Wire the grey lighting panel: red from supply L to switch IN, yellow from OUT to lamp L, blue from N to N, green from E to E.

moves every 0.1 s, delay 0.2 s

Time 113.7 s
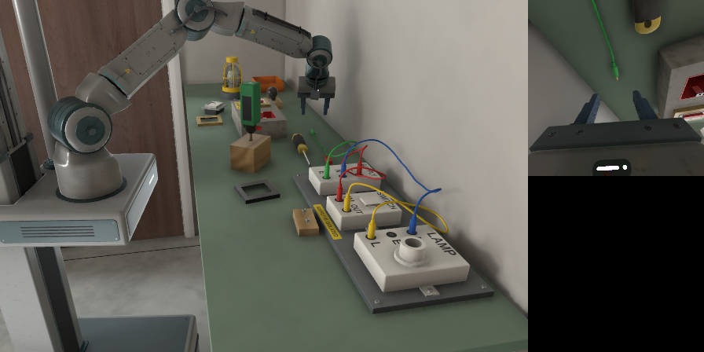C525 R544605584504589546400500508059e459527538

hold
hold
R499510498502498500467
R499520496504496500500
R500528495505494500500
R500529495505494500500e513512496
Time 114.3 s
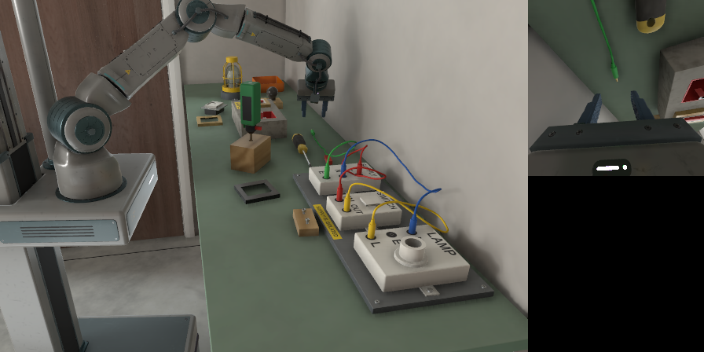C525 R544608584503588548400500506035e460528538

R499524496505495500500e510511497
R499516497504497500500
R500508498
R500503499500499500500
hold
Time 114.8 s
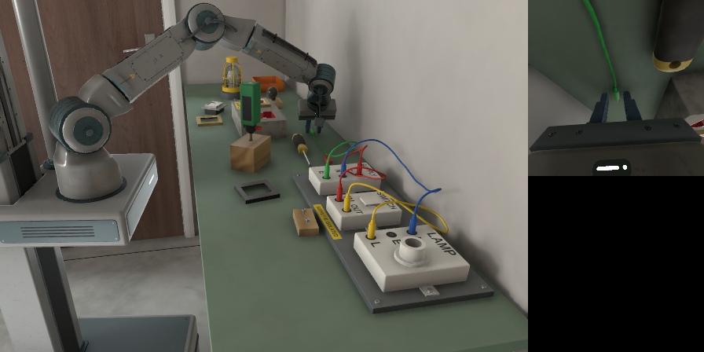C525 R543620582499584555400500498026e465533536

hold
R500499500500500500474
hold
hold
hold
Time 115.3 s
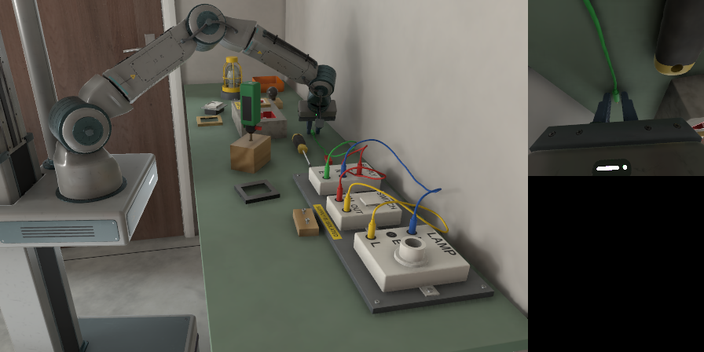C525 R543620582499584555400500497018e466533536

R500498499
R499490498
R497479496
R495464494498500500500
R494452493497499500500
R494446492494499500500
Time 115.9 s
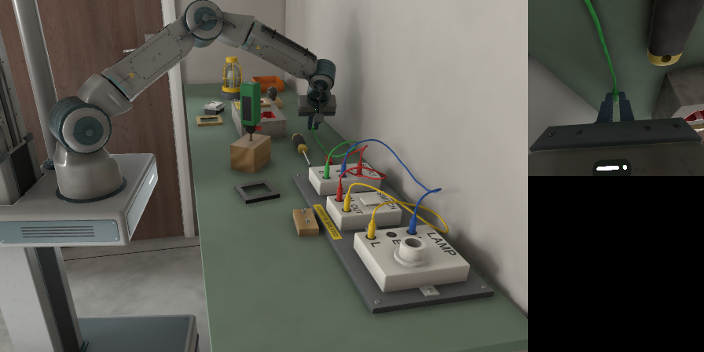C525 R543614581499584554400500497010e465531535

R493445491492499500500
R493445491490498499500
R493445491490498499500e486487501
R493445491490498500500e490492502
R493445491490498500500
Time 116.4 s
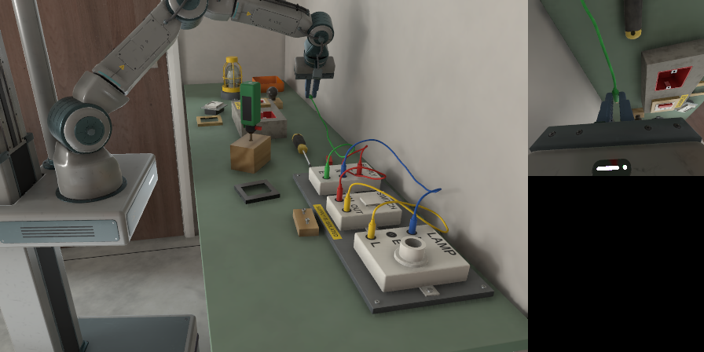C525 R540589577498589545400500496010e456520533

R494446487490498499500
R495448481490498499500
R498453471490498499500
R501460461489498499500
R504473451489498499500
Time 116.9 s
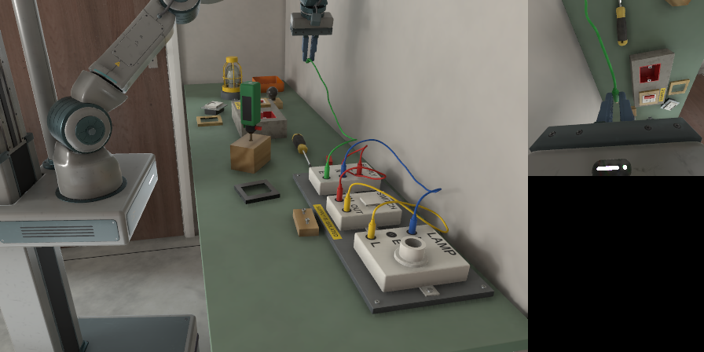C525 R536558569498597526400500492010e453516532

R506485445489499499500
R508495442489499499500
R509501441489498499500
R510504441489498498500
R510505441490498498500e500497493
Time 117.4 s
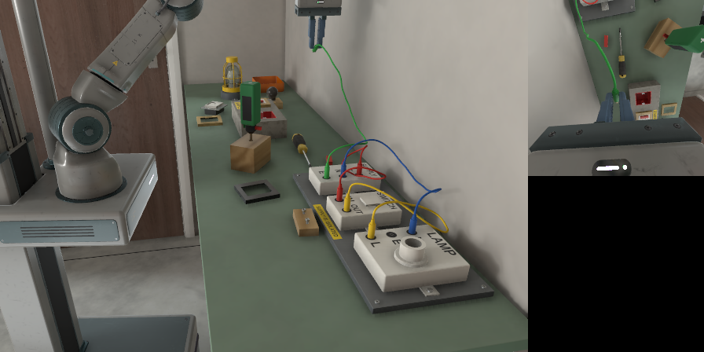C525 R538548543499600507401500489010e455513525

R510505441489498498500e502498494
R511506441489498498500
R511505441489498498500
R510505441489498498500
R510505441489499498500
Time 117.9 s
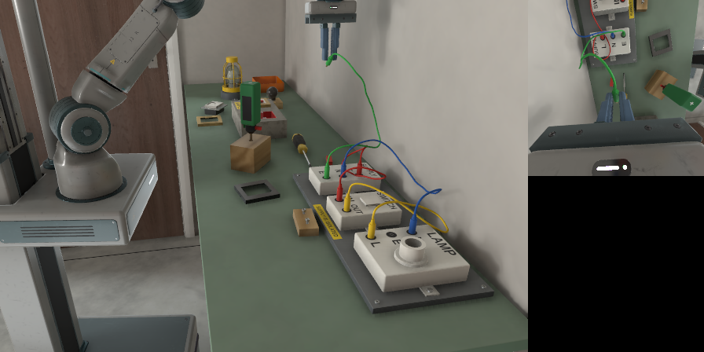C525 R543550512502599488401500486010e455511520

R510504441489499498500
R510504441489498498500
R510505442489498497500
R510505442490498497500
R510504441490499498500e510506491
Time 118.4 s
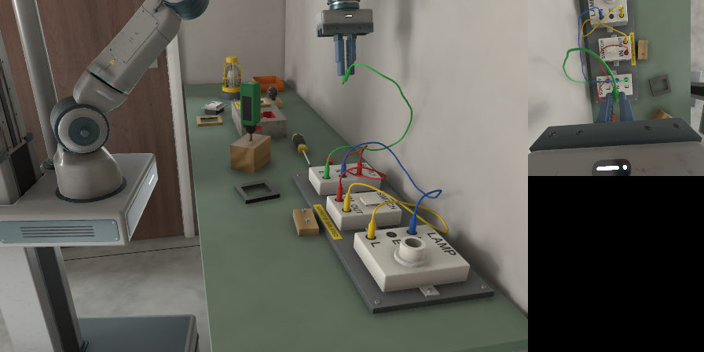C525 R547553481505595470402500482010e458511514

R510506441489499498500e511507491
R511508443489498497500e510507490
R510512444490498497500e510508490
R509519446490498497500
R510527451489498497500
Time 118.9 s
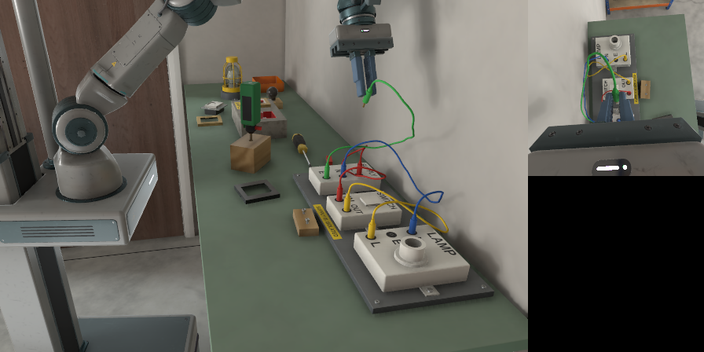C525 R551556451510588453402500480010e463514508

R509534455489499497500
R508541462490499497500
R507546468491498497500
R506549475491498497500
R506551479493499498500
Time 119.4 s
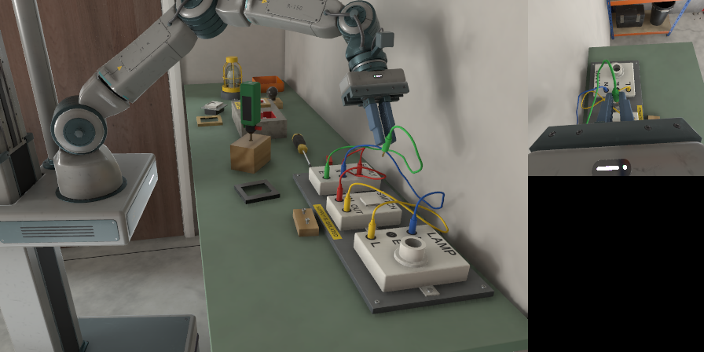C525 R555573427514577438403500477010e470521506

R505549484495500498500
R504542486
R502529491
R501517495500499500500
R500508498
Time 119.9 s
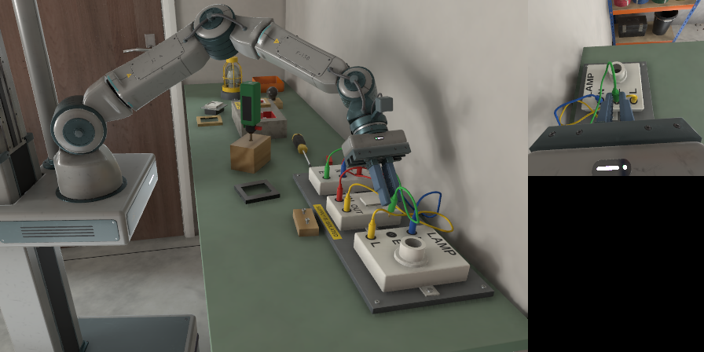C525 R558595417517571431403500476010e478533507

hold
hold
R500500500
R500498500
R500492501
R499485503
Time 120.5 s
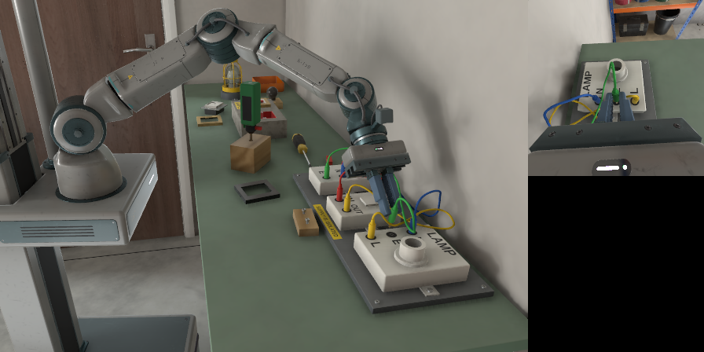C525 R558599416518571432403500475010e479535506

R498482507
R497483510
R496490512
R496498513
R497509510
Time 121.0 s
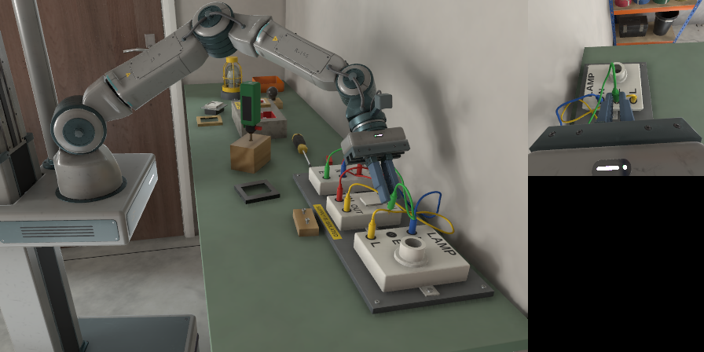C525 R557594418518571432403500475010e477531508

R499516506
R500520500
R501518497
R503512492
R504505486
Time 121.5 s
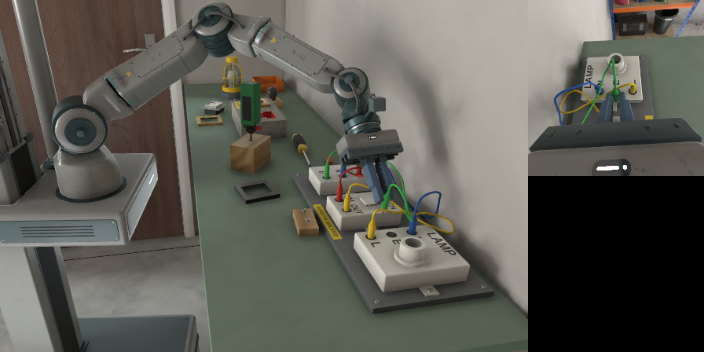C525 R556596423518571431403500475010e476532512

R504501483
R504500484
R503500491
hold
R500500500
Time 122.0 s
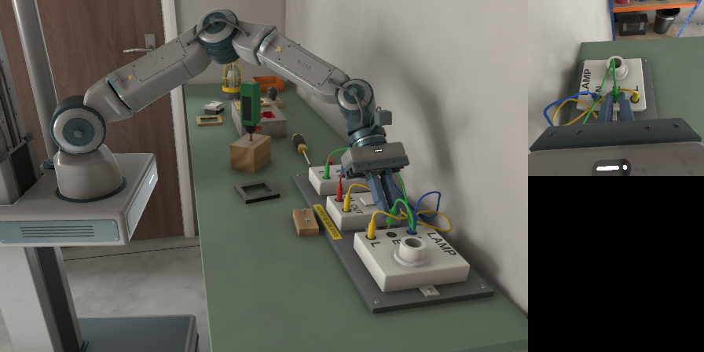C525 R558601416518571432403500475010e479535506

hold
hold
hold
hold
R501501498
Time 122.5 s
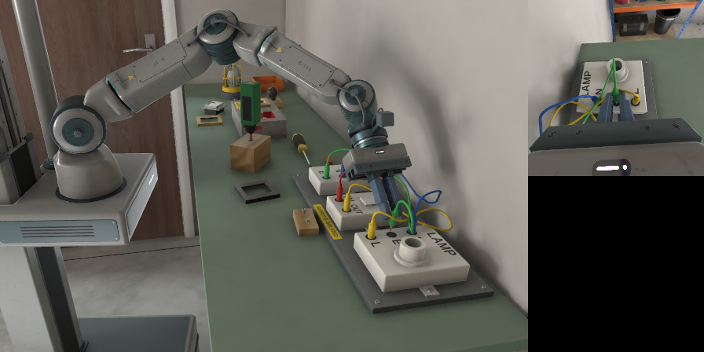C525 R558601415518571432403500475010e479535506

R502503497
R502505497
R501506499
R500505499
R500504500
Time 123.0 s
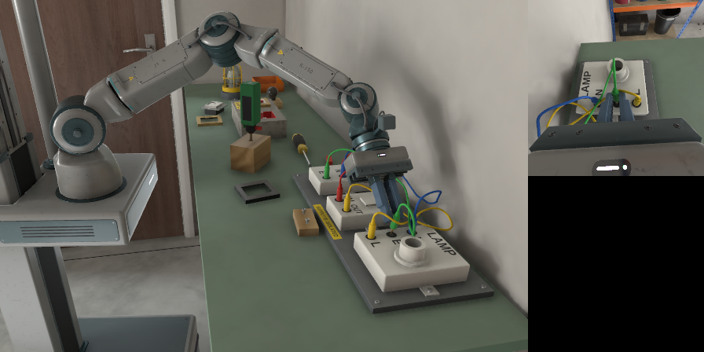C525 R559602414518571432403500475010e480536505

R500503501
R499503503
R499503504
R499503505
R499503505
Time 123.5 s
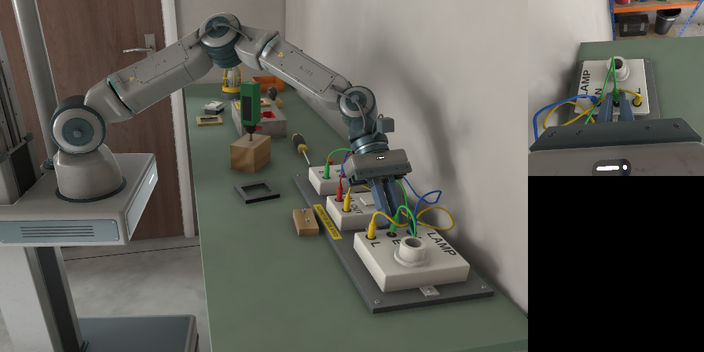C525 R559603415518570431403500475011e480537506

R498503504
R499503503
hold
hold
R500505500
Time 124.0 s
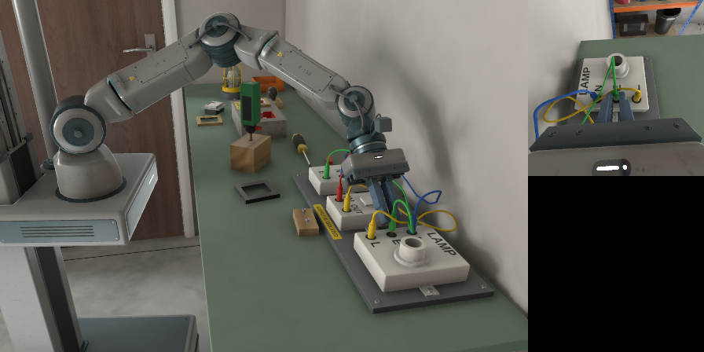C525 R558603416518570431403500475010e480537507

R500508499
R500511499
R500511499
R500513499
R500515499502500501500
R500514500
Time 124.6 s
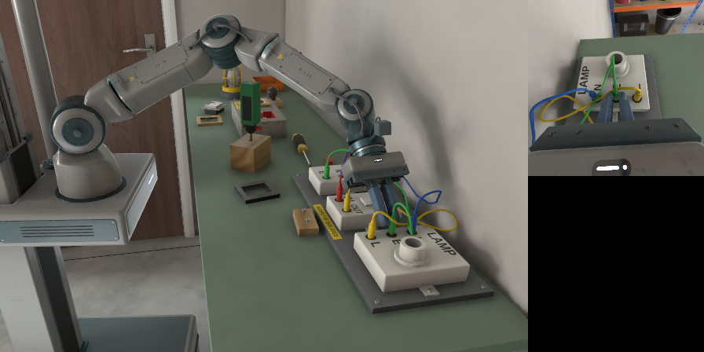C525 R558605416519570431403501475010e481538507

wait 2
R500507500
R500505500501501501500
R500501500
R500499500
R500498500
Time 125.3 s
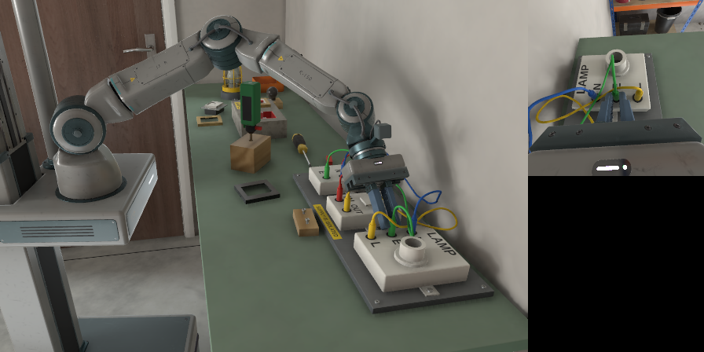C525 R558606416518570431403501475011e481539507

hold
hold
R499498500500500500510
R499498500500500500507
hold
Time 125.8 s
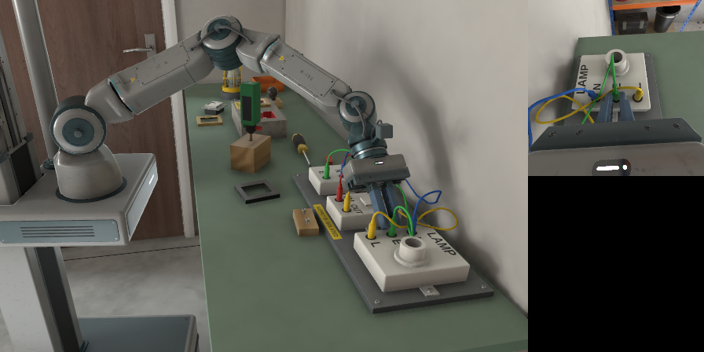C525 R558606416517571431403500475011e481538506

hold
hold
hold
R498490507
R496478515500499500503
R494465524502498501500
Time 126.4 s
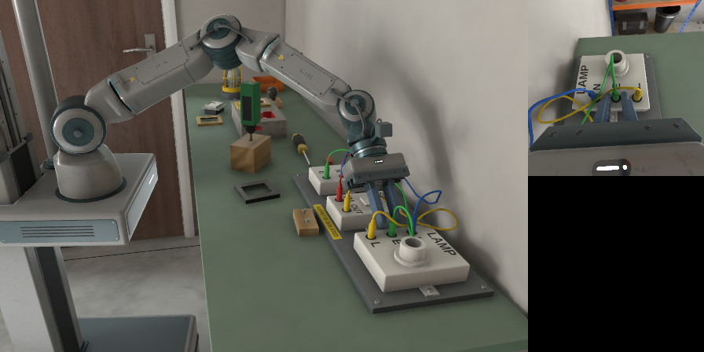C525 R558606416517571431403500475018e481538507

R492459528505497502517
R492455529508495502500
R490454528509494503514
R486453525509494503500
R481454522509494504510
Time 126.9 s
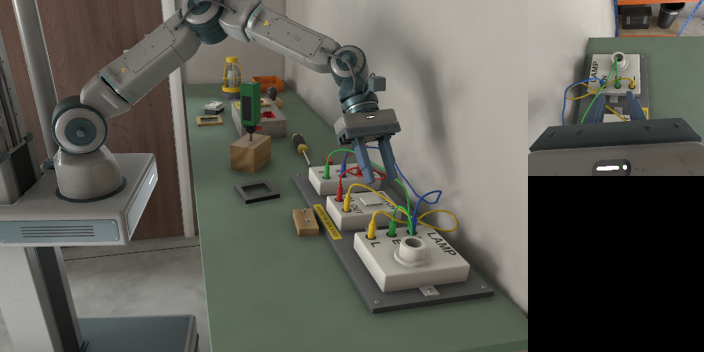C525 R555586429520576438405500470048e471524510

R473457516509493504500
R466460509509493504500
R460465502509494504500e463469486
R460470498509495504500e465474486
R467479496506496504500
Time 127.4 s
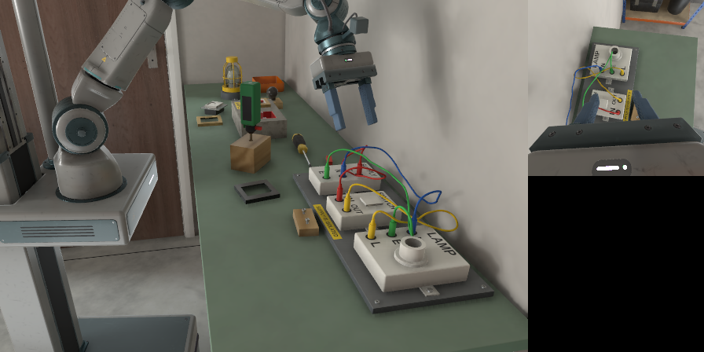C525 R542564438521586454409500459060e454505506

R477486496503498502500
R488494498
R496498499501500501500
hold
hold
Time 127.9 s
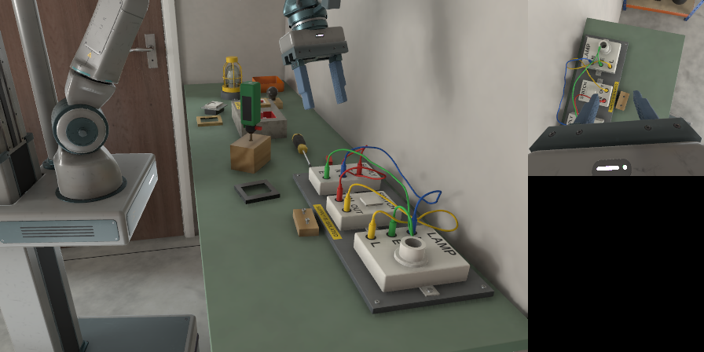C525 R529556437520590462411500454060e440496501

hold
hold
hold
hold
hold
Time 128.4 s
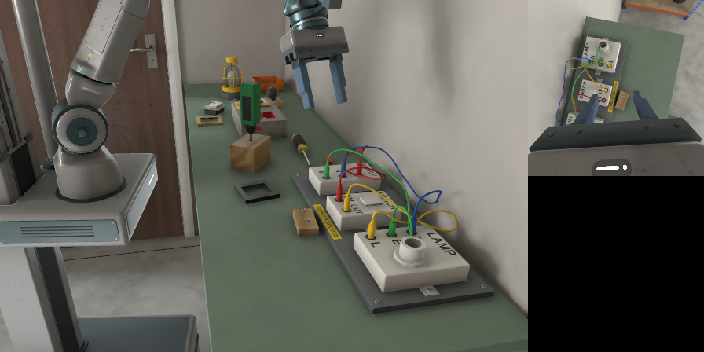C525 R529556437519591463411500454060e441496501

hold
hold
hold
hold
hold
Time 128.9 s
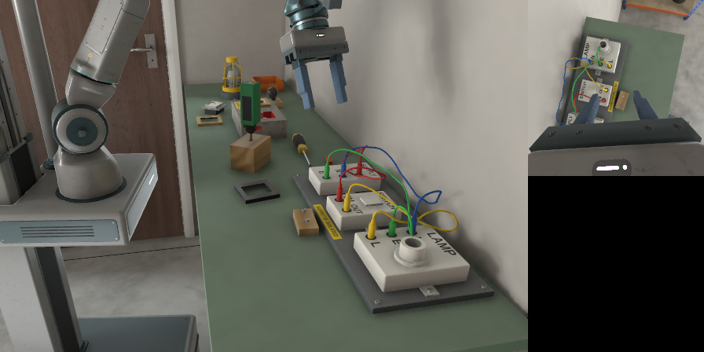C525 R529556437519591463411500454060e441496501

done
